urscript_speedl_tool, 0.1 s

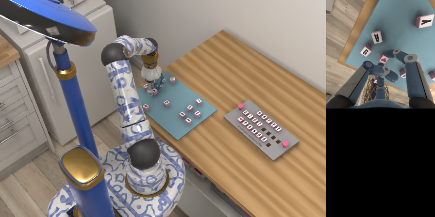R -114 1475 1366, 0 100 0, 76 0 -65, 36, tips 0 29 102, 21 12 147, -21 13 146. Base. Camera 1513, -3 76 65, 100 5 0

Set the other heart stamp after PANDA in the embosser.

speedl(in_tool([0.000, 0.000, 0.000, 0.00, 0.00, 0.00]), a=5)
rq_move(204)
set_thumb([0.000, 0.000, 0.000])
set_index([0.000, 0.000, 0.000])
set_middle([0.000, 0.000, 0.000])
set_base([0.000, 0.000, 0.00])
